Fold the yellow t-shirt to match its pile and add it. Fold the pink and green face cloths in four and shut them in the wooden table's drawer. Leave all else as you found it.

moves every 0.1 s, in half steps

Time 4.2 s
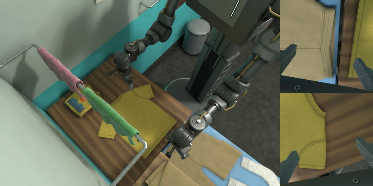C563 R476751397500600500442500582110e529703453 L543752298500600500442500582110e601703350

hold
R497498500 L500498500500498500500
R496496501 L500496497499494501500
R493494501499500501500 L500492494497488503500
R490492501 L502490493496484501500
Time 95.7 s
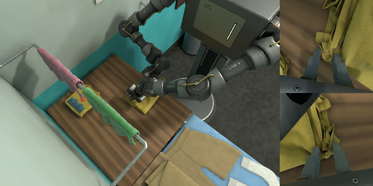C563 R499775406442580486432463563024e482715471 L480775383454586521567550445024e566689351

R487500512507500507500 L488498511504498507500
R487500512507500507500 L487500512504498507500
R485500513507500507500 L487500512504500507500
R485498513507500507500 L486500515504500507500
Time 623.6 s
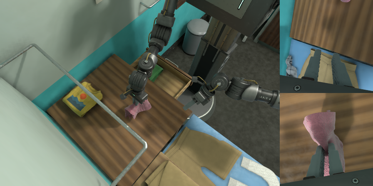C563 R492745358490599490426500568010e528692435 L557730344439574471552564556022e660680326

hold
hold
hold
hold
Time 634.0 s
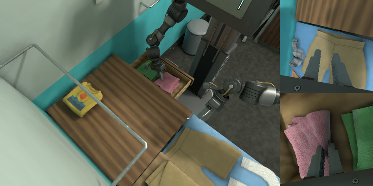C563 R536800431527586456436550558009e558709499 L572725330446576463552564556022e671670320

R498506504
R498506504
R497506503
hold
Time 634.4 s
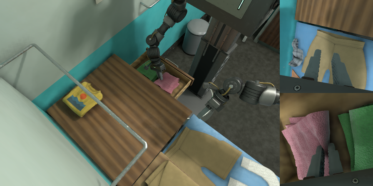C563 R536802432527586456436550558009e557709499 L572725330446576463552564556022e671670320

hold
hold
R500498500501500501519
hold
R501496501
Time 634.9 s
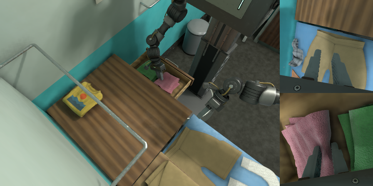C563 R536801432527586457436549559027e557709499 L572725330446576463552564556022e671670320

R500494503
R499494501
R497492503
R496490504
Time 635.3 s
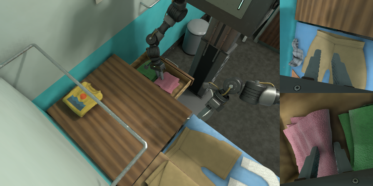C563 R535800433527586457436549559028e558708500 L572725330446576463552564556022e671670320

R493488507501500501500
R490484509503500503500
R486480515503500503500
R484476515
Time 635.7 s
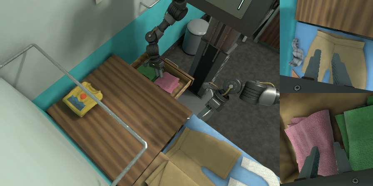C563 R533796435525587458435547560028e558708502 L572725330446576463552564556022e671670320

R485472513503500503500
R484466515505500509500
R488458516508502515500
R492454515509502516500
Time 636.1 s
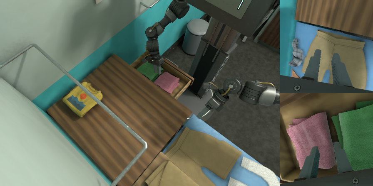C563 R530788438518591462432540562028e561707506 L571725330446576463552564556022e671670320

R496454514509502516500
R499458514508502517500
R505464514505502517500e549482528
R512470516502502517500e554478533
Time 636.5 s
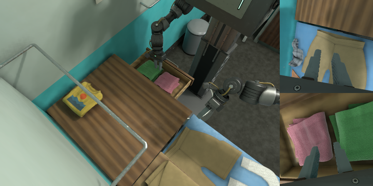C563 R530780441506594466429528565028e570704512 L572725330446576463552564556022e671670320

R517472519503502519500
R522476521503502519500
R524480521502502517500
R516488515502502511500
